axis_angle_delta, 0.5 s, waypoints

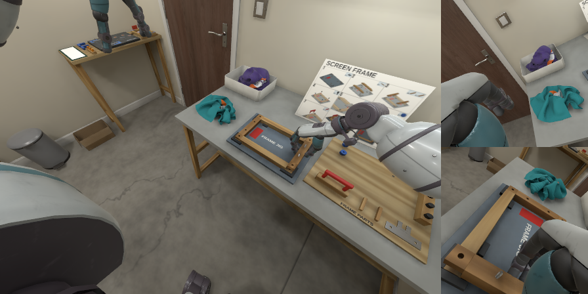R 720 -94 59, -7 -10 -99, 26 96 -11, 24, tips 21 35 153, 29 79 155, 6 80 154. L 541 517 445, 0 0 -100, -100 0 0, 119, tips 21 13 152, 30 -130 154, 6 -130 154. Base. Camera 198 35 601, 55 29 -78, 46 -89 0

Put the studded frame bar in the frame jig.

right position: 0.3 0.0 -0.6; rotation: -0.12 -0.99 -0.03 2.2; gripper: 1.0; thumb: 0.4 2.3 -0.7; index: 0.0 -1.6 -0.5; middle: 0.0 -0.7 -0.2
left position: -0.1 0.0 0.0
base: 0.0 0.0 0.0
